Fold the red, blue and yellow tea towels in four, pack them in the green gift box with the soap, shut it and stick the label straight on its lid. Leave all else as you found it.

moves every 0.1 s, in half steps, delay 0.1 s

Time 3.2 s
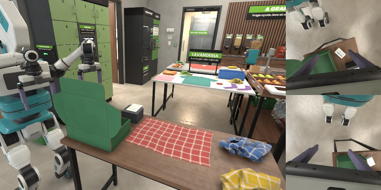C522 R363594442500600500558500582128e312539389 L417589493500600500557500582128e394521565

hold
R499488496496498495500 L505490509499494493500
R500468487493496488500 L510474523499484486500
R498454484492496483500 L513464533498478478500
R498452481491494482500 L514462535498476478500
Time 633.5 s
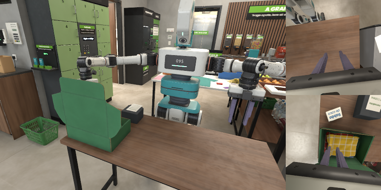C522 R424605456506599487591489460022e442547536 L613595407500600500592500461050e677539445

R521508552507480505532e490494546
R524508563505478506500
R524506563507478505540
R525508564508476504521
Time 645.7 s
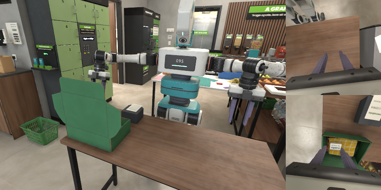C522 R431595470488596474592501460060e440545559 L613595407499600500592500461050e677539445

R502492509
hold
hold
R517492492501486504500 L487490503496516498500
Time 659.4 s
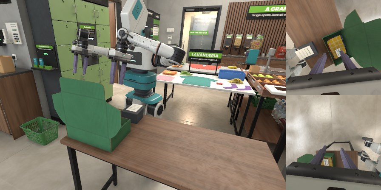C522 R391566513484597479558526577060e372527592 L464566457485597479442474423060e544526461

B507500516
B507500516
B507501516
B507501515
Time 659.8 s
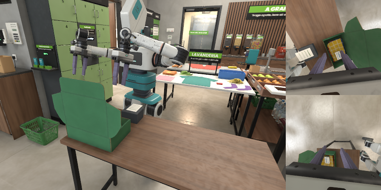C522 R393566505485597478554526580060e370527583 L469566453486597478445474420060e549526461

B506500514
B506500513
B505500512
B504500511
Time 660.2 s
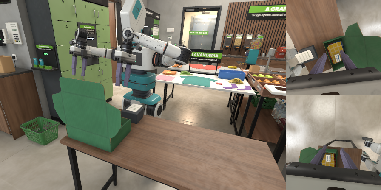C522 R395566497486597478551526582060e368527573 L473566449487597478449474418060e553526461

B504500509
B504500508
B503500507
B502500505
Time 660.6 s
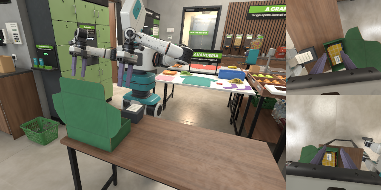C522 R396566493487597477548526583060e367527568 L476566447487597478451474417060e555526461

B502500504
hold
hold
hold
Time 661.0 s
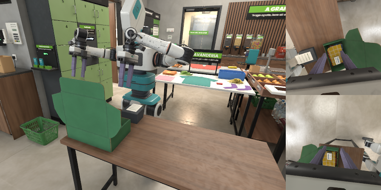C522 R397566492487597477548526584060e367527567 L477566446487597477452474416060e556526461

hold
hold
hold
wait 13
R497502470498498501500 L502502476498498501500
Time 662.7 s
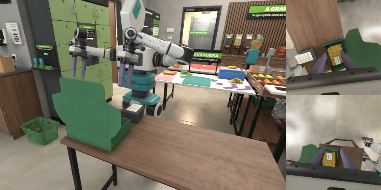C522 R397566492487596477548526584060e367527567 L477566447487597477452474416060e556526461

R495504438494496502500 L505502451494496502500
R495504428494494502500 L506504442494494502500
R493504429495494504500 L504504444495494504500
R493502429494494505500 L505504445495494504500
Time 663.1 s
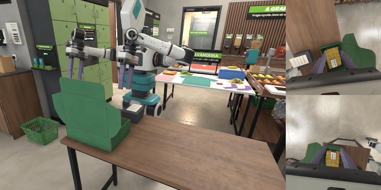C522 R396567480487596474545529585060e370528561 L477567437487596474455471415060e557527461

R495502428492494503500 L507504444492494503500
R495504428492494503500 L504504444492494503500
R494504431492494503500 L505502445494494502500
R494502431492494503500e527496466 L505502445494494502500
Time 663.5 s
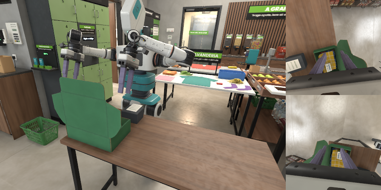C522 R394567464486594469540534585060e376528551 L479568424486594469460466415060e558529460

R491504431494496502500e532494463 L502504445492496503500
R489508437496498501500 L491510449
R485514445 L479514450498498501500
R481516449 L473516453
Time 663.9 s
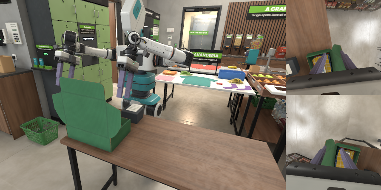C522 R392569450486593466537537585060e382528543 L478569412485593466463463415060e556530460

R480518452498500501500 L477516454
R488518466 L485520468e478500497
R492520481 L491522482
R493520488 L493518488
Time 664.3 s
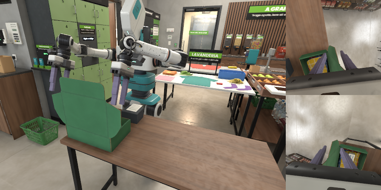C522 R389573441485593466537537585060e389529536 L474573404486593466463463415060e549530459

R496522488 L495522491
R498524494 L498522494
R499522498 L500522497
R500520500 L500522500
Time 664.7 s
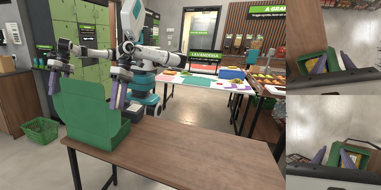C522 R388578439485593466537537585060e390532535 L473578402485593466463463415060e548532458

R500520500 L500520500
R500514500 L500512500
hold
hold
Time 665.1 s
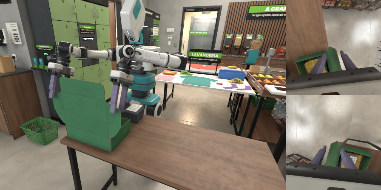C522 R388582439485593466537537585060e389534535 L473581402485593465463462415060e548534458

L500500500
R500500500500500500493 L500502500500500500492
R502500506 L502502506
R505500513500500500485 L505500513500500500485
R506500518 L508500517
R505500516500500500478 L508500517500500500491
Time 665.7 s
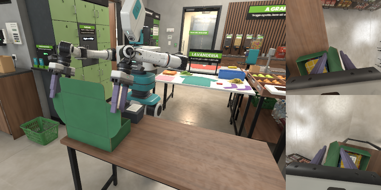C522 R389582440485593466537537585060e388534536 L473582403485593465463462415046e550535458

R507502515 L507500515
R507502515500500500492e487494513 L507502515503502500493
R507500515 L507502515
R507500515500500500495 L507500515500500500495
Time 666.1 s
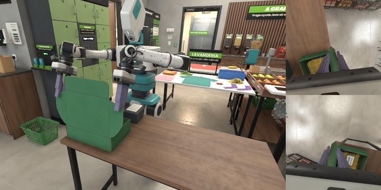C522 R390582444485593465537538585030e385534539 L475582407485593466463463415030e553535459

R505500513 L505500513
R504502512502500499496 L504500512500500500496
R505502509 L505502509
R505502509500498500495 L505502509500500500495
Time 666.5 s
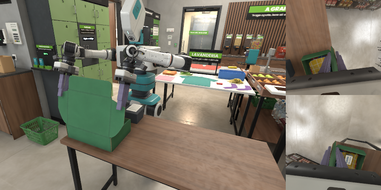C522 R391582447485593465537538585021e382534541 L476582410485593466463462415021e555535459

R506500511 L505502509
R506500511500500500496 L505500509502500499495
R505500509 L505500509
R503502508500500500497 L505500509500500500500
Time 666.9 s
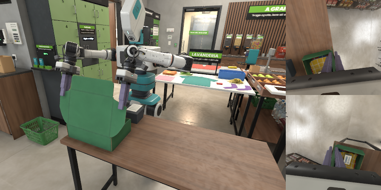C522 R392582449485593465537538585013e381534543 L477582412485593466463463415012e557535459

R502502506 L503502508
R502500506 L502502506500500500497
R502500506 L501500504
L501500504500500500497
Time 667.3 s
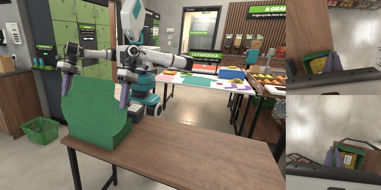C522 R393582450485593465537538585009e380535544 L478582414485593466463463415007e558536459

R501500502
R501500502500500500503 L500500500500500500504
R500500500500500500503
R500500500500500500503
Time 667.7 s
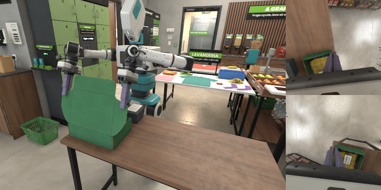C522 R393582451485593465537538585009e380535544 L478583414485593467463464414004e557536459

R500500500500500500503
R500500500500500500503
R500500500500500500496
hold
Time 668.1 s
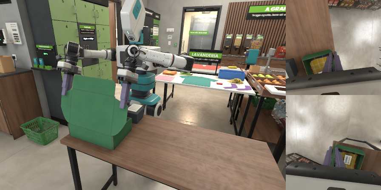C522 R393582451485593465537538585012e380535544 L478582414485593467463464415007e558536459

hold
L500500500
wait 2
R503500510505506496500 L505500509503496500500
R508500519509512493500 L509498518508490501500
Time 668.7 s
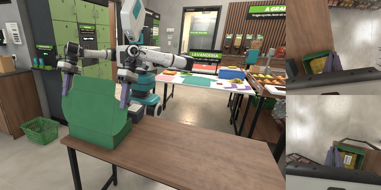C522 R393582452485593467539536585007e380535544 L478582415485593467464464414006e558536459

R505496513510516490500 L505496513511484501500
R502494503507520489500 L500494503511480501500e483488498
R504498502503524490500 L500498503511476504500
R505502506498526491500 L502502509506472508500
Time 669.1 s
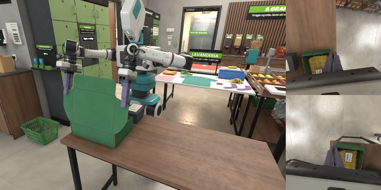C522 R394582453488596473551529581007e382534542 L479582416488595472476470408007e556534459

R507504509497528492500 L501504512503472508500
R507504509497528492500 L501504512503472508500
R509504508497528492500 L500504513503472508500
R511504507495528491500 L497504512505472509500
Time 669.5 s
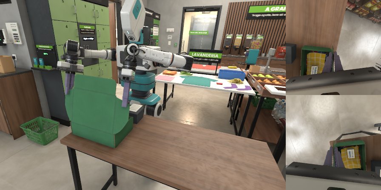C522 R395582455488596473569527567008e381534543 L480582419489596473498472404008e557535459

R512504506495528491500 L495504514503472510500
R514504505497528490500 L494504512503472510500
R514506505497528490500e500496500 L493504513505472509500
R515506503497528492500e498498501 L493504513505472509500e498500501
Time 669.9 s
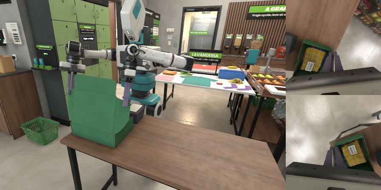C522 R397583457488596474584524549008e380536543 L480583421489596473521475405008e558536459

R515504503497528492500e500504500 L491504512503472510500e500496500
R514504502495526491500e500504497 L490504510503472510500
R514504502495526491500 L491504512505472509500
R514506502497528490500 L490504513503472508500
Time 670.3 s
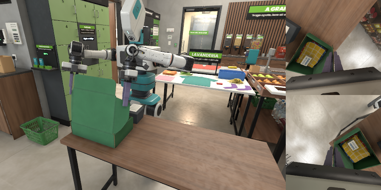C522 R400583458488596473593520530008e380535544 L479583424488596473542480412007e558536459

R516506500497528490500 L489504511502472509500
R516504500497528492500 L489504511503474510500
R516504500497528492500 L490504510505474509500
R517502499495528491500 L489502509505472509500
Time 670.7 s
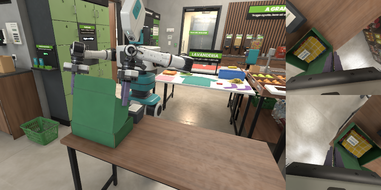C522 R403584459488596474599514505007e381537543 L477584426488595473563486424007e557536459

R516502498495526491500 L487502510505472509500
R516502498497526492500 L487502510503472508500
R516502498498528491500 L487502510503472508500
R515502496498526491500 L489502509503474508500
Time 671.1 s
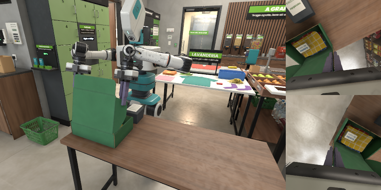C522 R405584458488596473599509487007e381537542 L475584428489596473577491437007e555537459

R510502497498516494500 L491502505502484506500
hold
hold
hold
R506502498498510497503 L495502504501490504503e500496500
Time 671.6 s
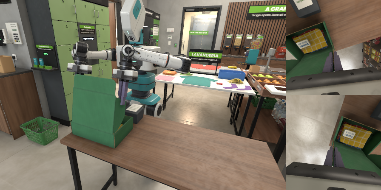C522 R407584458488596474597505476007e382538541 L474584429488596473583494445007e554537459

R510502497497520492500 L492502506505480509500
R512502496495524491500 L489500506506476511500
R512502496497524490500 L490500503505476509500
R512502496496524488500 L488500504505476509500
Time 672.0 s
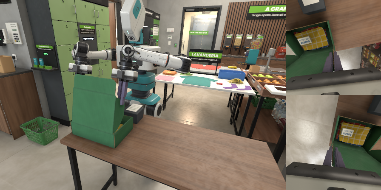C522 R408584458489596473593500462011e383539541 L473585430487596474591501458010e553537458

R511500494494526489500e500500500 L488500504503474510500
R509500495495526491500e502500499 L488500504503474510500
R509500495495524491500e502502499 L488500504503476510500
R511500494495524491500e503502498 L490500503505476509500e497498500
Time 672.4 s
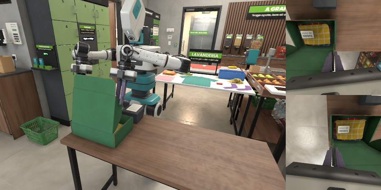C522 R410584457491595472583491445011e383539540 L470584431485595474597508477010e552538458

R509500493497526492500 L488500501503474508500
R509500493498526494500 L488500501502474506500
R509500493498526494500 L490500503502474506500
R508500491498526494500 L488500501503474508500
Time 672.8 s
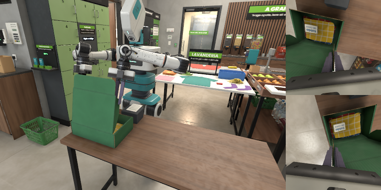C522 R412584456490595471572487432011e384539539 L468584431486595473599513494010e551538458

R507500492498526494500 L488500501502474506500
R508500491497526492500 L490500500502474506500
R508500491495524494500 L489500499502476506500
R503500495498516497500 L493500498502486503500
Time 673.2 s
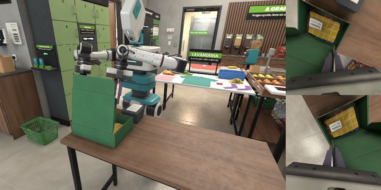C522 R413584454489595472556482419011e386539537 L466584431487595472597518514010e548538458

L497500500501496502500
hold
hold
R498500501501490502504 L503500500499510498505
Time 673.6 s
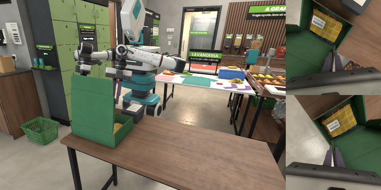C522 R414584453488595471550481415010e387539536 L465584431487595472596519521010e546538458

R495500504504480505509 L506500501498518494509
R495500504502478506500 L507500499498520494500
R494500505502480506514 L507500499498520494504
R494500505505480506500 L509500498499522493500
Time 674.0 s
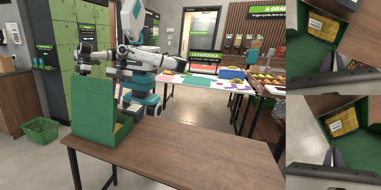C522 R413584454489595471561484423022e386539537 L467584431487595472598516508024e547538458

R494498505505478506504 L509500498499522493505
R495498507502478506500 L507500499498520494500
R495498507502480506505e492492509 L507498499498520494504e508490501
R495500504504480505500 L507498499498520494500
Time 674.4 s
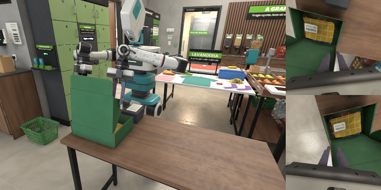C522 R412584455489595472574489433034e385539538 L468584431488595473599510492033e549538458

R495500504505478506504 L509500498498520494505
R494500505503478508500 L508500501498520494500
R494498505502482506500 L507500499498520494500
R495498504501490502500 L504498499499512496500
